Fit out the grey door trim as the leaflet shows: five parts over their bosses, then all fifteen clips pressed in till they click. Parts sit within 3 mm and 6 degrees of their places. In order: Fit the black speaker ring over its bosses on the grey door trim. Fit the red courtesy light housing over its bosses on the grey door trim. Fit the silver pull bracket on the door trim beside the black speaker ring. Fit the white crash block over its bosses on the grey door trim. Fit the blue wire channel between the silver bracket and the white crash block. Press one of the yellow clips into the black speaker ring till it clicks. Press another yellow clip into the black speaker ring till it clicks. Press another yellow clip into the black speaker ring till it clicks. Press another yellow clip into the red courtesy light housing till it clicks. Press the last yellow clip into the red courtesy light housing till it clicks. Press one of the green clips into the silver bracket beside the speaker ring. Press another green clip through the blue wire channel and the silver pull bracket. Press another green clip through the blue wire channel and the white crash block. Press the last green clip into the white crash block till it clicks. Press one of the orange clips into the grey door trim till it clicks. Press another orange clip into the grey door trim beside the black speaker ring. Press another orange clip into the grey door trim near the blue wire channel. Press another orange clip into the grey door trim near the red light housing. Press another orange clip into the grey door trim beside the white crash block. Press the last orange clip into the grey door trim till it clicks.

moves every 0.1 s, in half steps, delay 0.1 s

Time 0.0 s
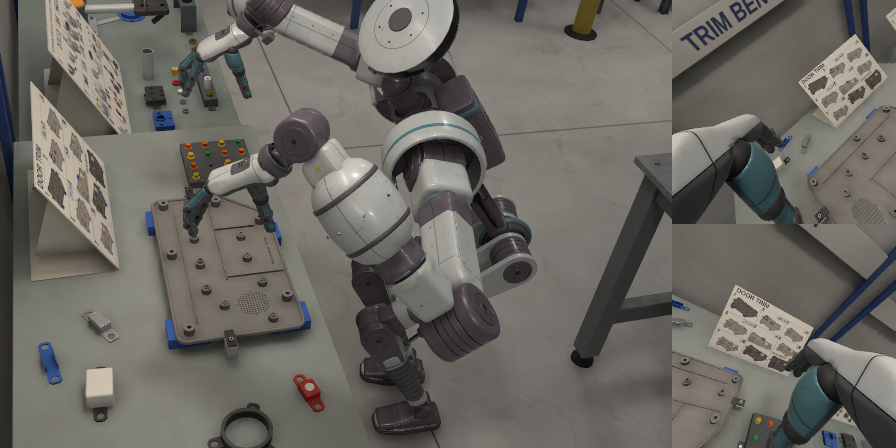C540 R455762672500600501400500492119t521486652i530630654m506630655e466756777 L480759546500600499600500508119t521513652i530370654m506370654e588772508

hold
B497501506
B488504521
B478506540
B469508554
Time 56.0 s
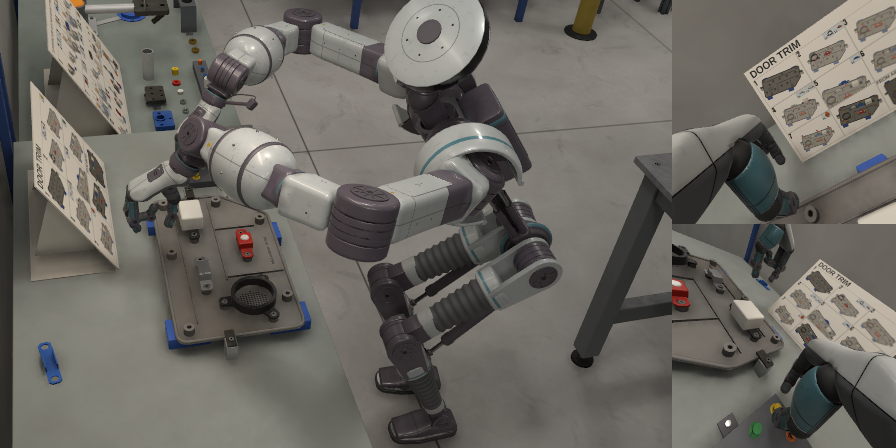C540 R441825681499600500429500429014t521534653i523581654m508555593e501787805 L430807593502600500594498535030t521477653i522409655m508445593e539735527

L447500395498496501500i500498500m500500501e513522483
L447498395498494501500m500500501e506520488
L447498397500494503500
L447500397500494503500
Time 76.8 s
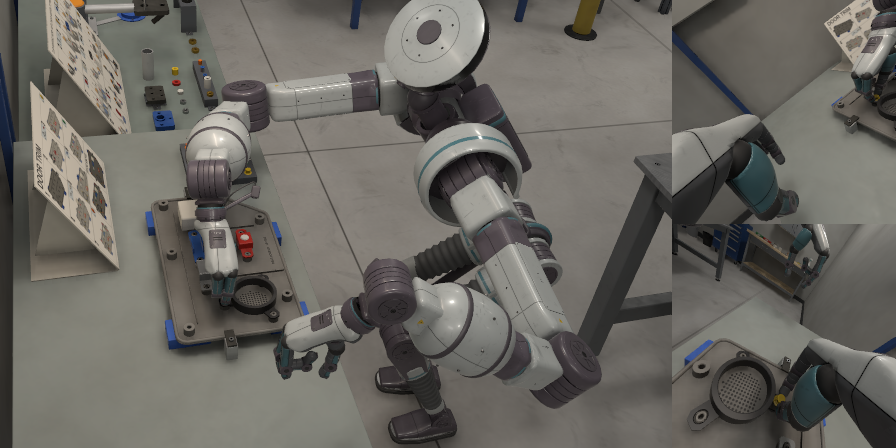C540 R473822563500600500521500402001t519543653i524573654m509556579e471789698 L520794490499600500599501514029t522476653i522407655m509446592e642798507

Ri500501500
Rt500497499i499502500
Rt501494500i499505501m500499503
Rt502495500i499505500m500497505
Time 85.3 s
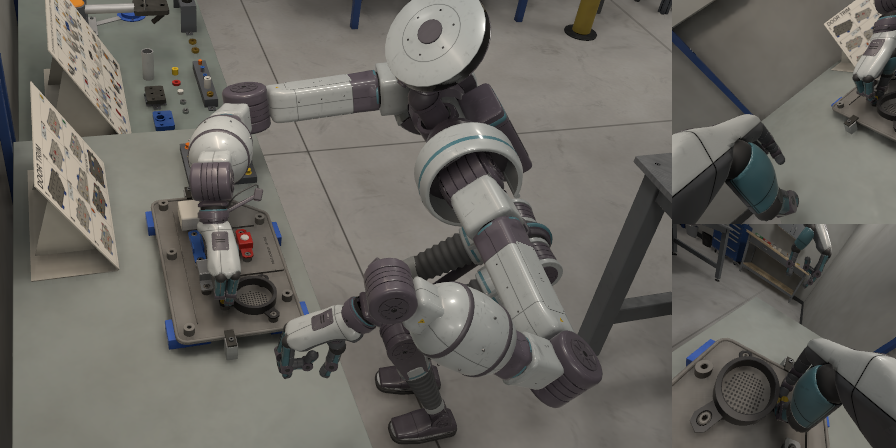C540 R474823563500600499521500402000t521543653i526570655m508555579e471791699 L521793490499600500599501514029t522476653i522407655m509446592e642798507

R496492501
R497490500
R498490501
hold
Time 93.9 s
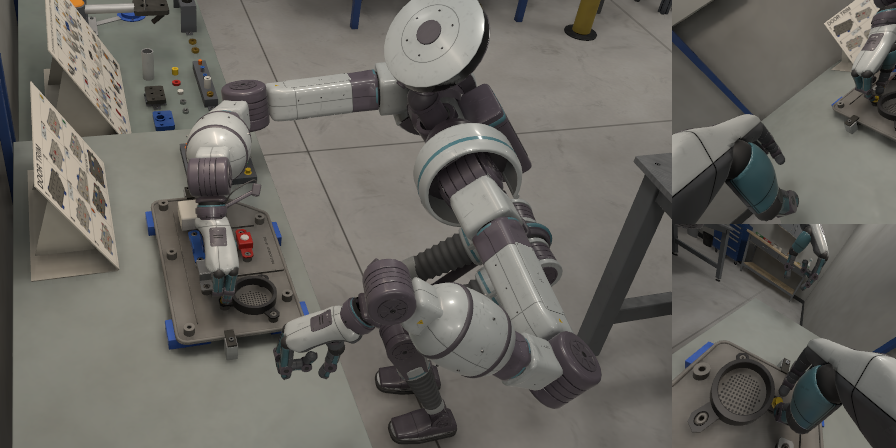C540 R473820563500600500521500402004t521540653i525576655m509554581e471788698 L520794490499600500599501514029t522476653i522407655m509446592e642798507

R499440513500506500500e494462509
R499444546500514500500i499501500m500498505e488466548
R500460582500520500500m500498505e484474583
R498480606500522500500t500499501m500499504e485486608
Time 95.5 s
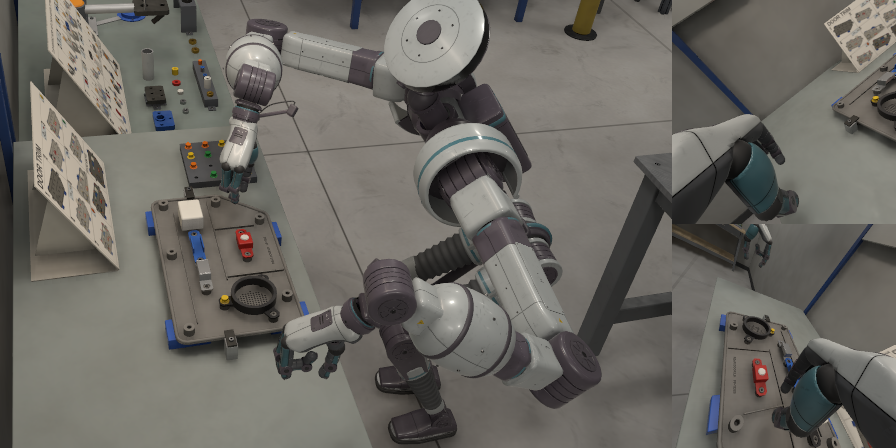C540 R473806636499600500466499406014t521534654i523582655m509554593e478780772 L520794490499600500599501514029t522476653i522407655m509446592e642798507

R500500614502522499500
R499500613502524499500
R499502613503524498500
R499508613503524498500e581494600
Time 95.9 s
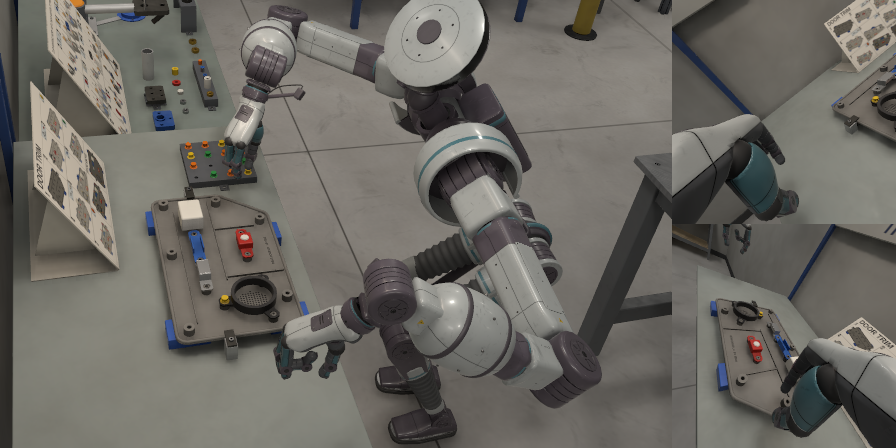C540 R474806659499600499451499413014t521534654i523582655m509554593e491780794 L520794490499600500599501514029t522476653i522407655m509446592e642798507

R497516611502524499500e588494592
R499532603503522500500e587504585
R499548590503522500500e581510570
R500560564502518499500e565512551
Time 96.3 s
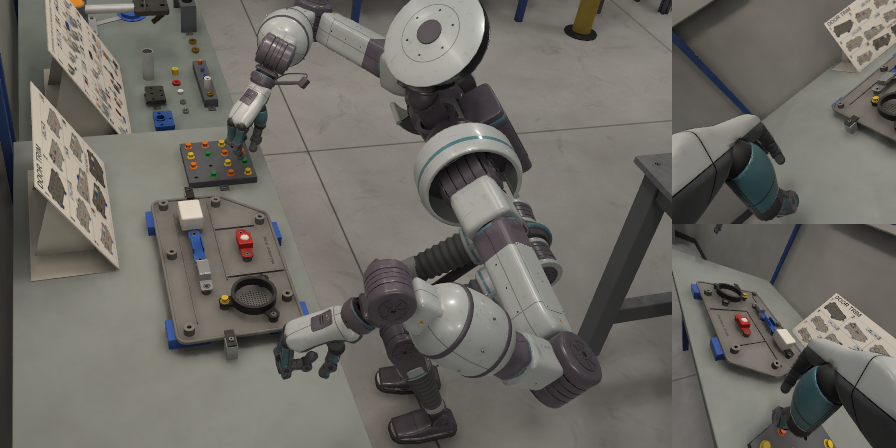C540 R473809682500600500437500422014t521534654i523582655m509554593e508779813 L520794490499600500599501514029t522476653i522407655m509446592e642798507

R501560542500514500500
R500554520500508500500
R500544507
R498526501
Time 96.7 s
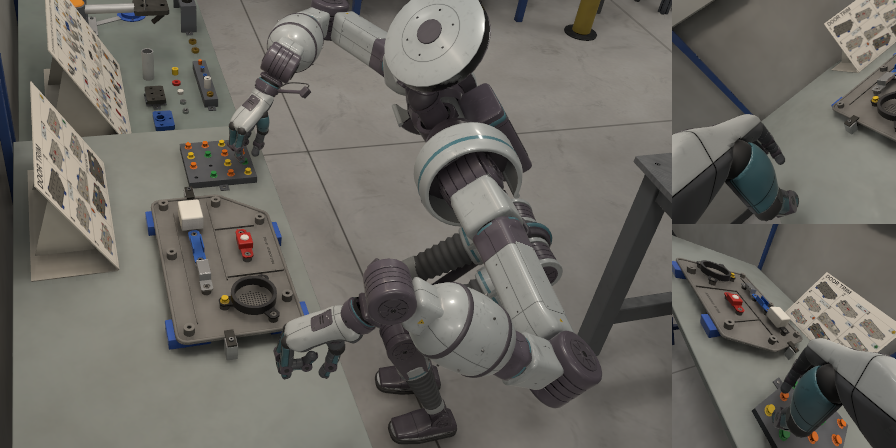C540 R474821692500600500429500429014t521534654i523582655m509554593e519782822 L520794490499600500599501514029t522476653i522407655m509446592e642797507

R500512500
hold
hold
hold
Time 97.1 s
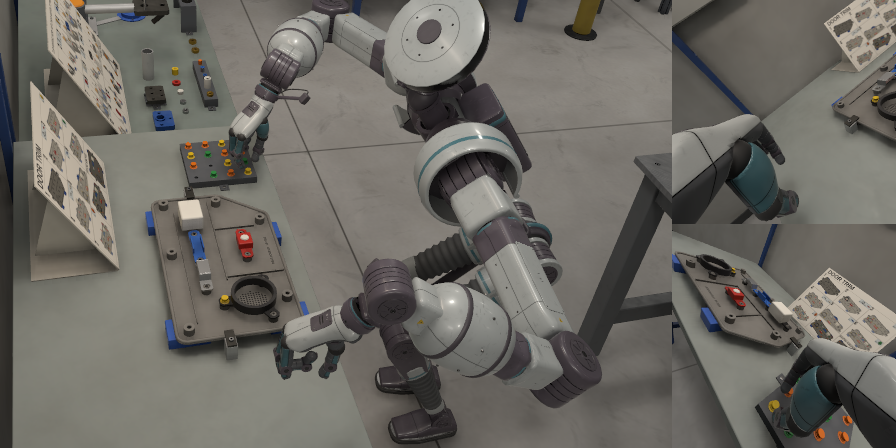C540 R473825692500600500429500429014t521534654i523582655m509554593e520784822 L520794490499600500599501514029t522476653i522407655m509446592e642797507

R499516498t500505500i500496500
R500530500501502502500t500506500i500494500
R500534500t500506500i501494500
R500524500t500506500i501494500
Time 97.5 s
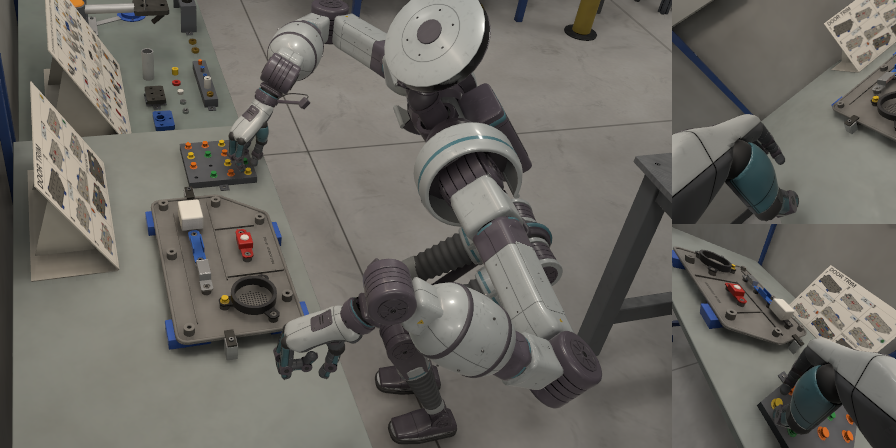C540 R473829692499600501429500430007t521539654i523577655m509554593e520785822 L520794490499600500599501514029t522476653i522407655m509446592e642797507

R500512500t500505500i501494500
Rt500503500i501494500
Rt500504499i500496499m500500499
Rt501507497i501493497m500500496
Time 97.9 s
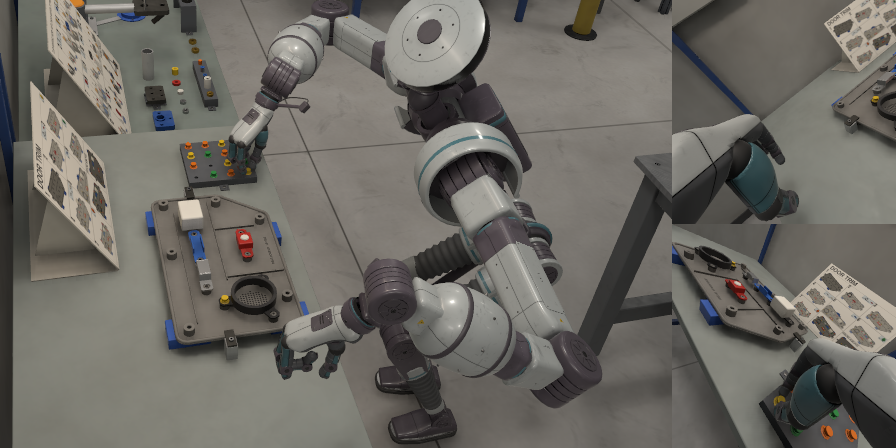C540 R473830692499600501429500430002t521542654i524573656m509554593e520786822 L520794490499600500599501514029t522476653i522407655m509446592e642797507

Rt501508497i501493497
Rt501509497i502491497m500500496
Rt501509498m500500496
R501498502m500500496
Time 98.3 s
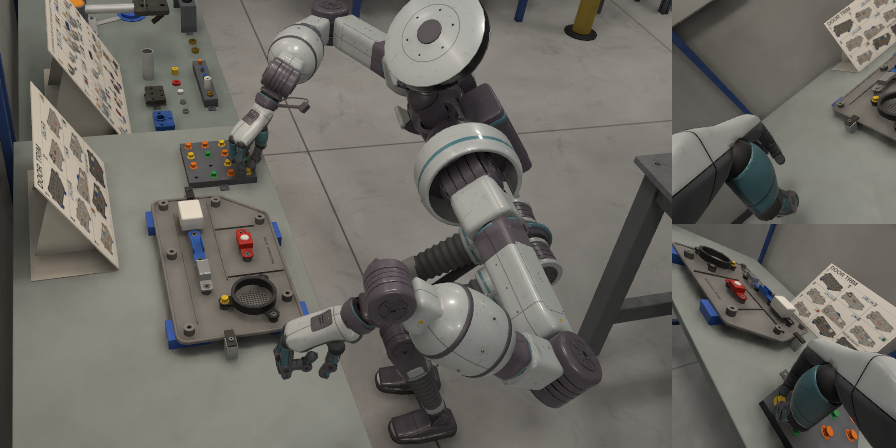C540 R473831692499600501429500430001t521543653i524573655m509554588e520786822 L520794490499600500599501514029t522476653i522407655m509446592e642797507

R500492500
R500474500i501491498m500500496
R500456497
R503436490m500500496e482474489
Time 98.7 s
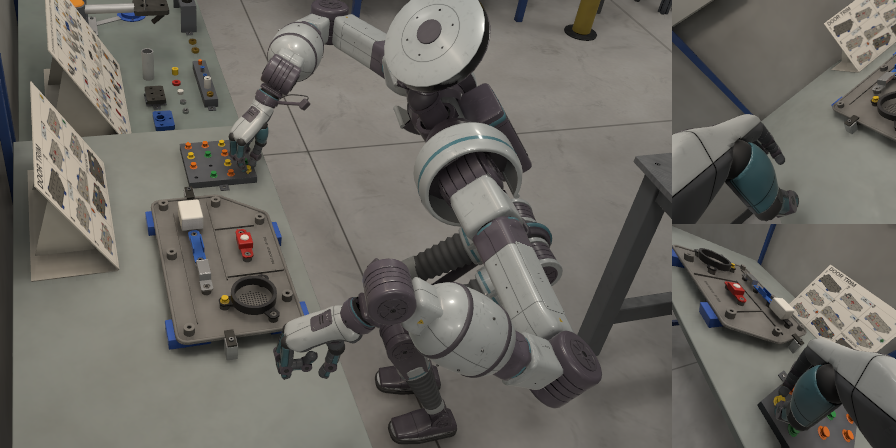C540 R473826692499600501429500430001t521543653i524573656m509554583e520785822 L520794490499600500599501514029t522476653i522407655m509446592e642797507

R505422479e469468481
R508418457m500501497
R512426432
R516440411
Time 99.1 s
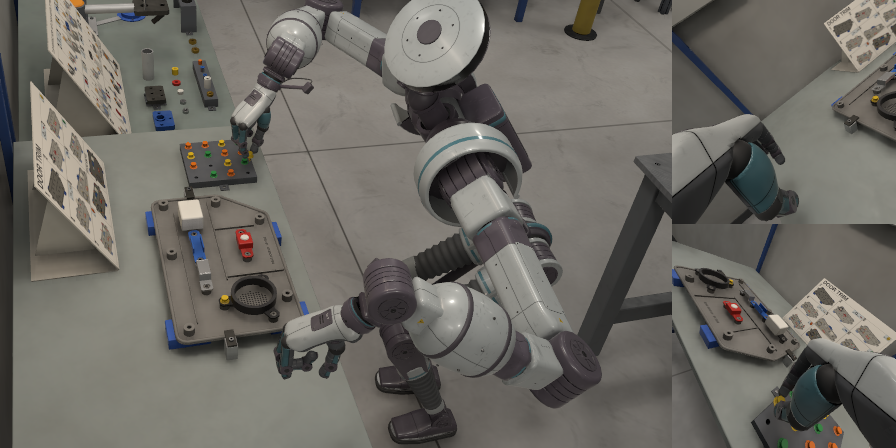C540 R475812686499600500429500430001t521543653i524573656m509555580e514780818 L520794490499600500599501514029t522476653i522407655m509446592e642798507

R521456400e403478405
R522474395e406482395
R522488392e412486391
R524496391e419490383
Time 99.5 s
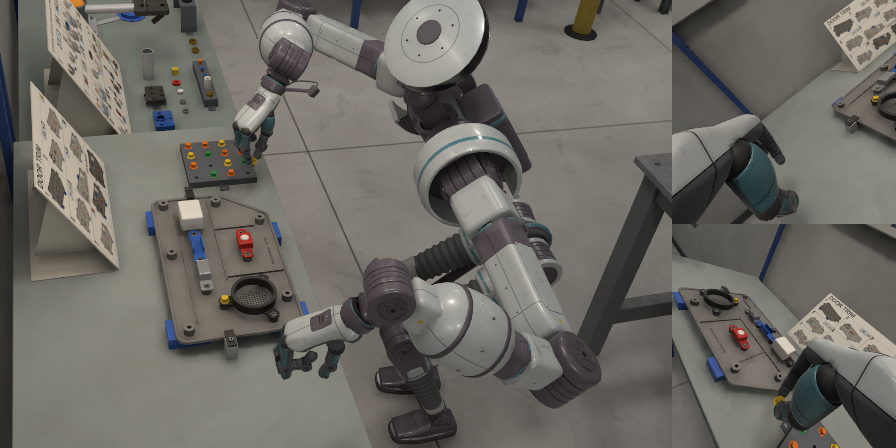C540 R479804666499600501429500430001t521543653i524573656m509555579e494776799 L520794490500600500599500514029t522476653i522407655m509446592e642797507

R524498391e428490384
R524500391e435492381
R523500389499500498500e444490380
R524502391e452494377
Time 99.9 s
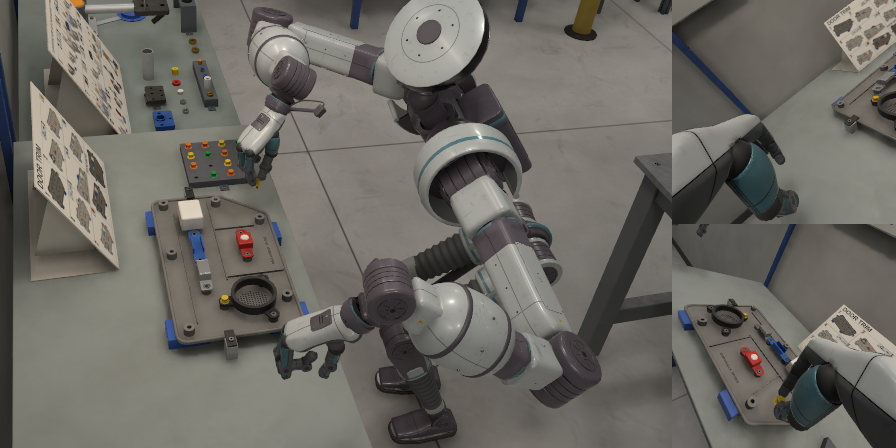C540 R484804640500600501428501430001t521543653i524573656m509555579e476774768 L520794490500600500599500514029t522476653i522407655m509446592e642797507

R522500392e460492378
R522500392e467492380
R522498392e475488382
R524500391e481492383
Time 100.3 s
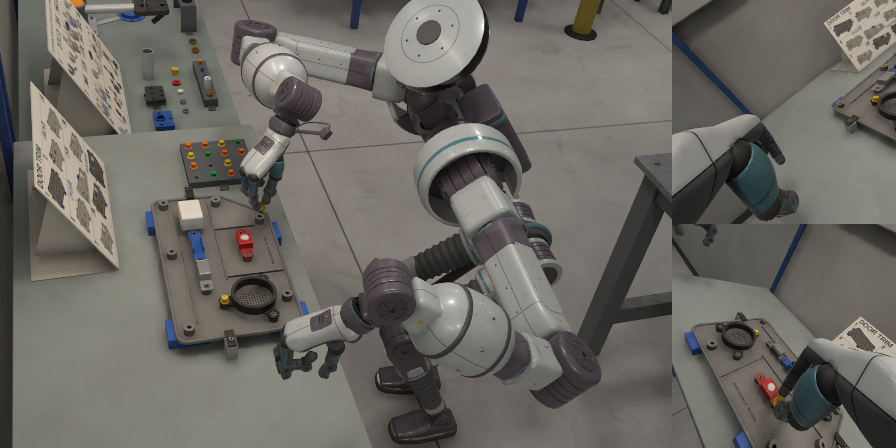C540 R488804621501600502428501430001t521543653i524573656m509555579e470772749 L520794490500600500599500514029t522476653i522407655m509446592e642798507

R524500391e488488385
R524502391498498501500
R524498391 L500500500
R522500392e505494392
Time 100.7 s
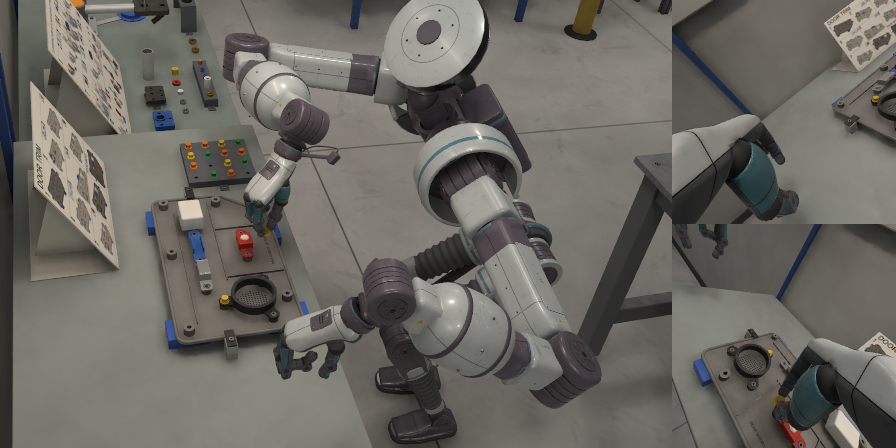C540 R493804598500600502429501430001t521543653i524573656m509555579e467770724 L520794490500600500599500514029t522476653i522407655m509446592e642798507

R522500392e511492393
R522500392e516492394
R524502391e522486395
R522506395e527448408
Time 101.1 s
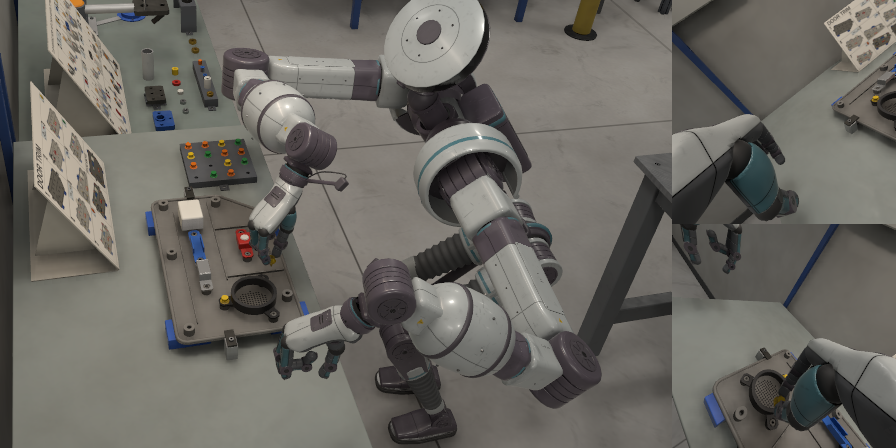C540 R497804576500600502429502430001t521543653i524573656m509555579e470768701 L520794490500600500599500514029t522476653i522407655m509446592e642798507

R520516406e530422423
R514532435e522448452
R507552465497500500500e508500477
R499552488
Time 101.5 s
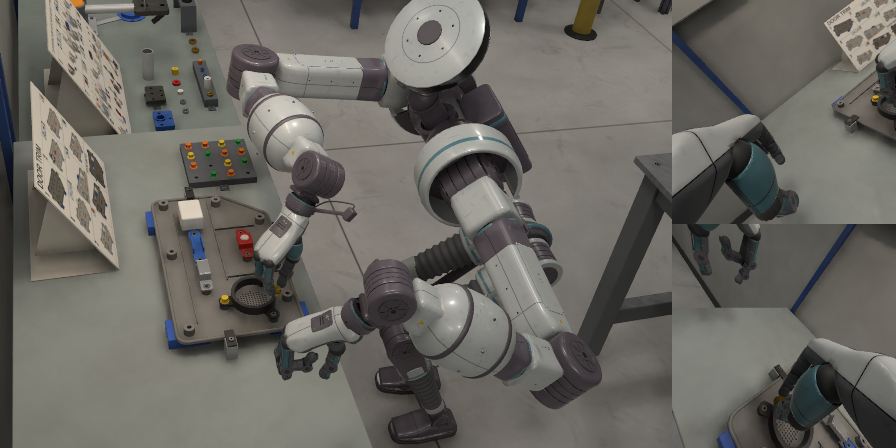C540 R501809559500600502429501430001t521543653i524573656m509555579e475757684 L521794490499600500599501514029t522476653i522407655m509446592e642798507

R497544500
R498524501
R500512500
hold
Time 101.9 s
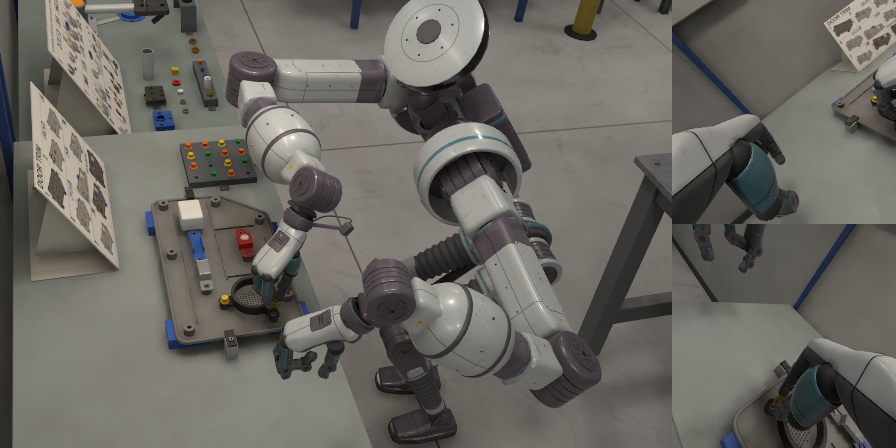C540 R501816558500600501429501430001t521543653i524573656m509555579e475761683 L520794490499600500599501514029t522476653i522407655m509446592e642797507

hold
hold
R498504501t502508498i501491497
R498510501
R498514501
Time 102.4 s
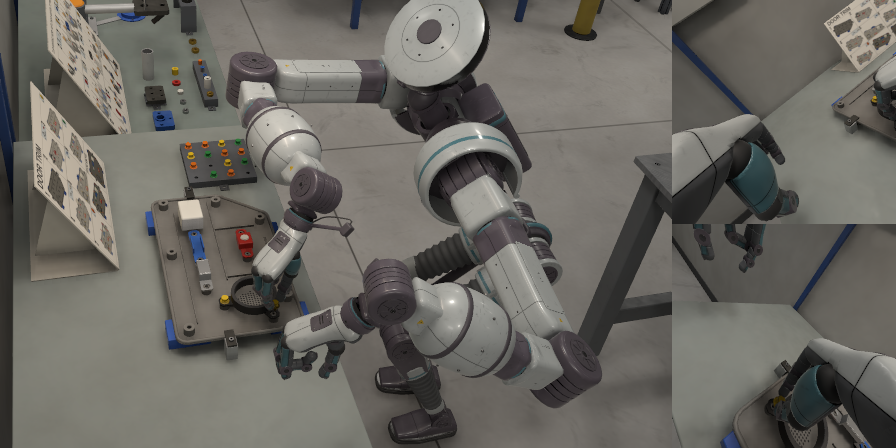C540 R501817558500600501429501430001t522543653i524573655m509555579e475762683 L520794490499600500599501514029t522476653i522407655m509446592e642797507

R500514500
R500514500
R500516500
R500518500
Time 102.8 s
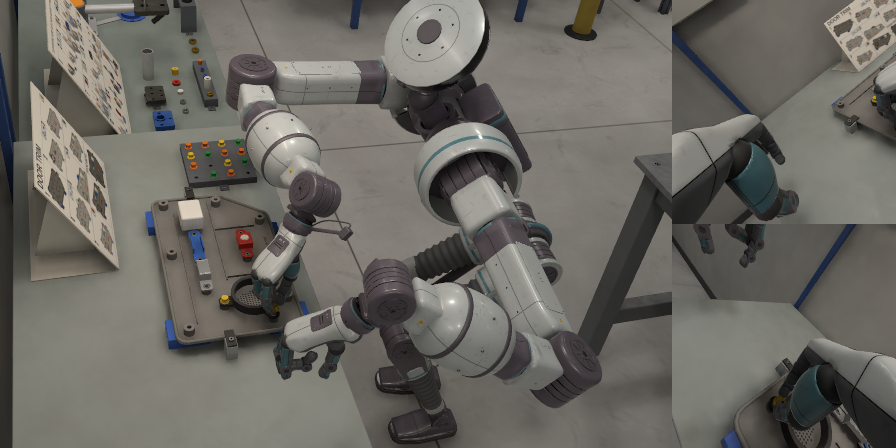C540 R501820558500600501429501430002t522542654i524573655m509555579e475764683 L520794490499600500599501514029t522476653i522407655m509446592e642797507

R500516500
hold
hold
R501502502
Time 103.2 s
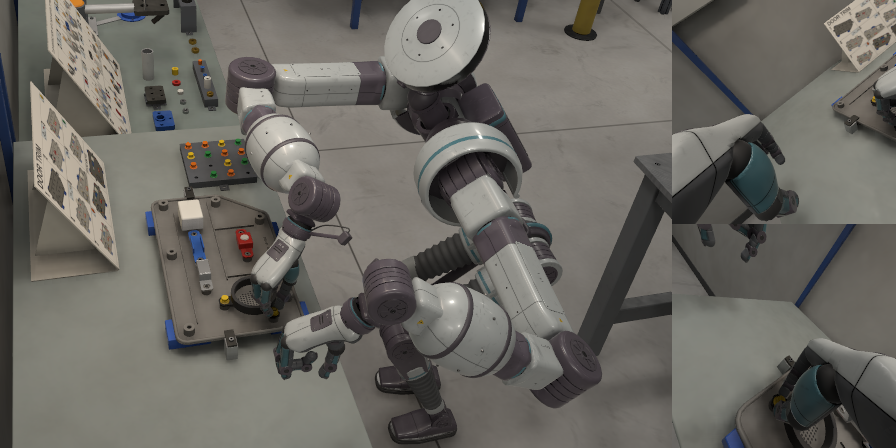C540 R500822558500600501429501430002t522542654i524573655m509555579e475766683 L520794490499600500599501514029t522476653i522407655m509446592e642797507

hold
Rt501511497i502489496
R500506500t502518495i503481494m500500501
R500512500t502524491i504475490e500498500
R501522502
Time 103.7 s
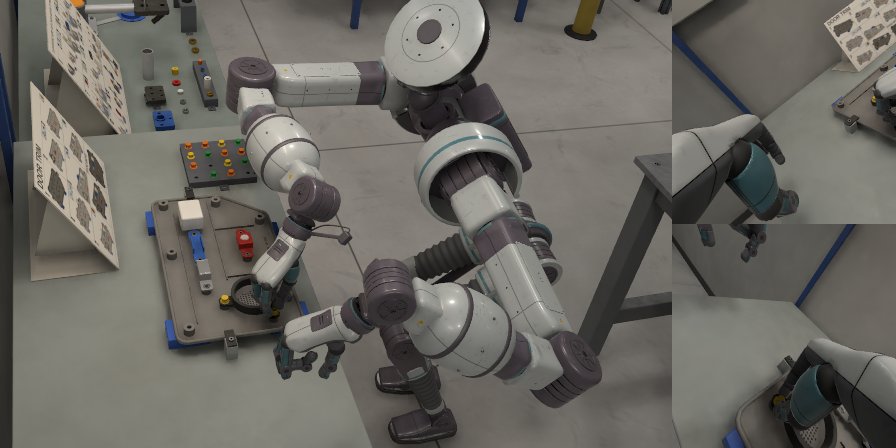C540 R500823558500600501429500430000t522543653i524572655m509555579e475765683 L520794490499600500599501514029t522476653i522407655m509446592e642797507

R501530502500500500500t503524491m500500499
R500530500
Rt503524492
R503512500
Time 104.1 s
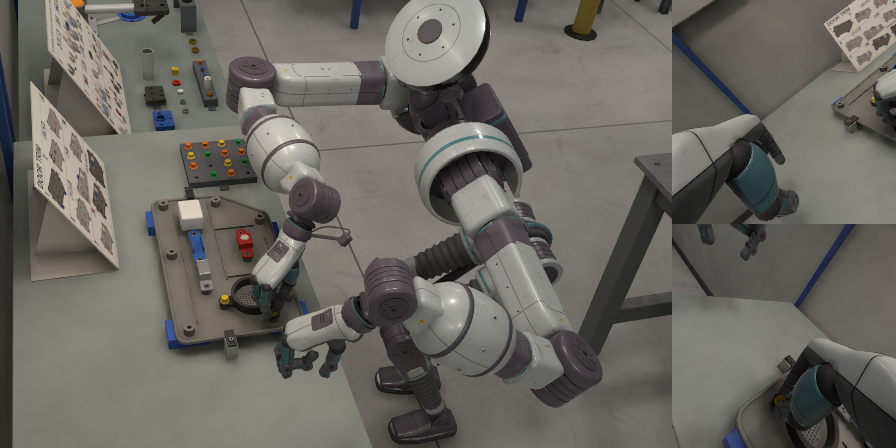C540 R500824558499600499429499430000t521544653i524572655m509555579e474766684 L521793490499600500599501514029t522476653i522407655m509446592e642797507

R503500500
R503492500
R501488502
hold
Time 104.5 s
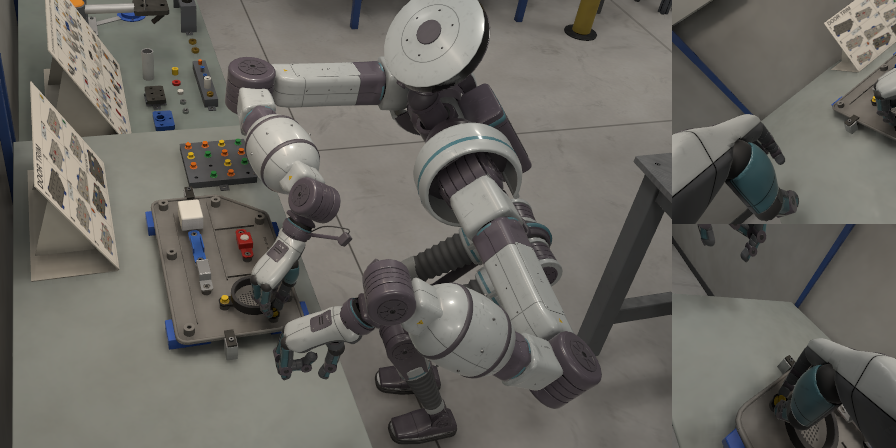C540 R500823558500600500429500430000t520544653i524572655m509555579e474766683 L520794490499600500599500514029t522476653i522407655m509446592e642798507

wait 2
Rt501512496i502487496
R503494500t500499500i500499500
Ri500501500
R501492502
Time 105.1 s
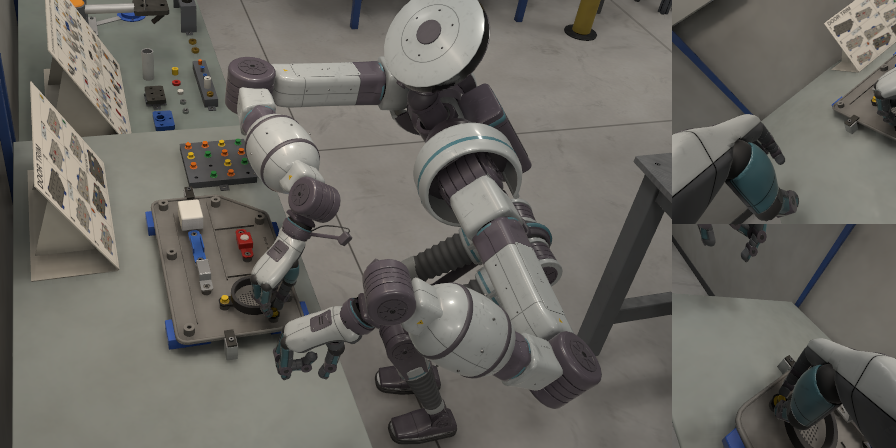C540 R500823558500600501429500430001t520543653i524573655m509555579e475765683 L520794490499600500599501514029t522476653i522407655m509446592e642797507

R500490500t500499500i500500499
R500488500
R500482500t500495500i499504499m500500501e502484499
R498470501t501492500i499508500m500500502e501480502
